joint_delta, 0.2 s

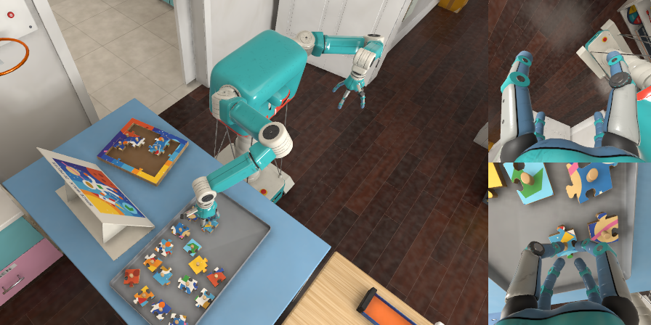R joints 111 32 123 115 -101 -64 123, 251 -592 67, -1 0 -100, -50 87 0, 26, tips 0 -19 123, 20 0 123, 0 20 123, -20 0 123. L joints 81 59 -43 122 -75 110 -7, 369 205 211, 0 0 -100, 0 -100 0, 126, tips 0 73 123, 73 0 123, 0 -73 123, -73 0 123. Torso joints 326. Base. Camera 696 -984 1277, -34 47 -82, 76 64 5

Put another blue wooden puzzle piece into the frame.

R499488509496504502501501t500500500i501500500m500500500r499500500 B500500500
